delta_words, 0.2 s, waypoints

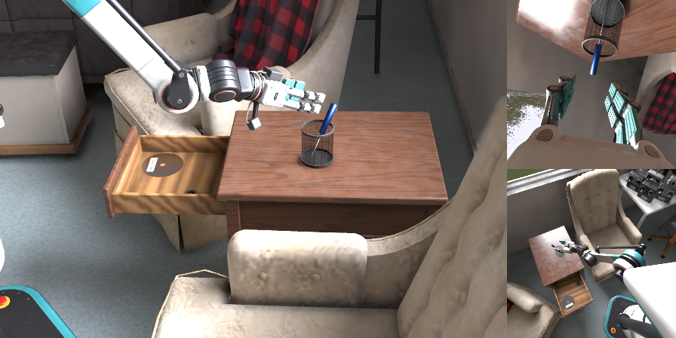R 87 794 1447, 74 45 50, -56 0 83, 66. Camera 1582, -3 57 82, 100 5 0

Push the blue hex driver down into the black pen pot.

R left 24 up 26 near 17 tipaway 0
